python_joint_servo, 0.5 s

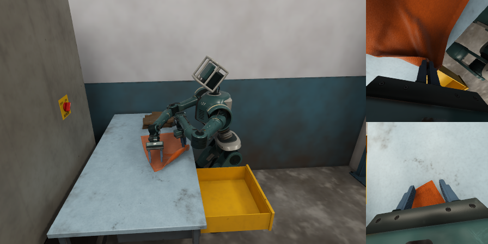R joints 81 -24 -90 40 -80 55 -30, 471 295 866, 0 58 -81, 100 -3 -3, 61. L joints 88 58 -84 139 97 -95 12, 276 193 909, -10 2 -100, -93 -35 8, 5. Torso joints 328. Base. Camera 448 1542 1686, -11 -91 -41, -99 13 -1
right.servo_j([1.410, -0.414, -1.570, 0.694, -1.391, 0.955, -0.532])
right.gripper.move(0.061)
left.servo_j([1.530, 1.011, -1.471, 2.430, 1.700, -1.667, 0.207])
left.gripper.move(0.005)
torso.move(0.328)
base.move(0.000, 0.000, 0.000)

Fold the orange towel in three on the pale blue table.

right.servo_j([1.367, -0.363, -1.592, 0.777, -1.426, 0.863, -0.458])
left.servo_j([1.531, 1.011, -1.471, 2.430, 1.700, -1.667, 0.205])
left.gripper.move(0.000)
